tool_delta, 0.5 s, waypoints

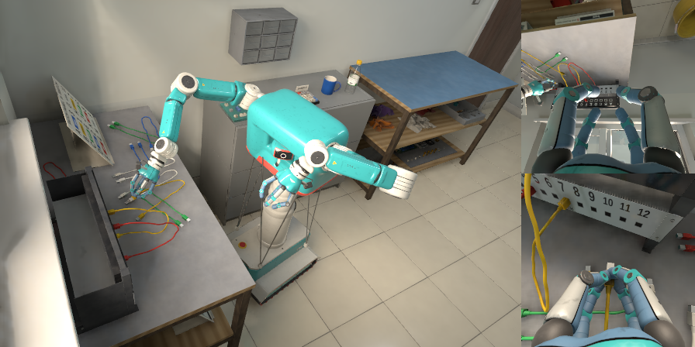R -330 1078 1031, -45 66 -61, -31 52 80, 6, tips 0 -2 121, 6 0 123, 0 17 122, -13 0 122. L 149 839 834, -54 82 -20, 80 42 -43, 36, tips 0 25 123, 25 0 123, 0 -25 123, -25 0 123. Base. Camera 1164, 10 66 75, 99 -14 0

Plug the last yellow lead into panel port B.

R511471311510534505494t500517488i474500479m500473483r525500483 L500500500500500500499t500500500i500500500m500500500r500500500 B500500500
